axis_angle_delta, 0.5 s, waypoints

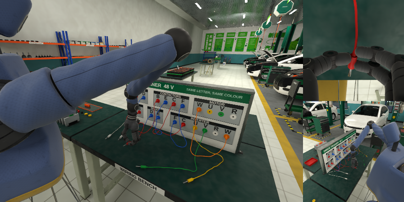R 539 40 46, -16 -6 -98, 34 -94 0, 5, tips 0 -15 159, 15 12 159, -15 12 161. Base. Camera 221 -688 642, 53 78 -34, 83 -56 1

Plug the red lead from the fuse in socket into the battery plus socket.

position: 2.2 4.1 8.0; rotation: 0.00 0.00 -1.00 41.2; gripper: 0.0; thumb: 0.0 2.0 -1.2; index: 0.0 -1.4 -0.7; middle: 0.0 -1.7 -1.1
base: 0.0 0.0 0.0
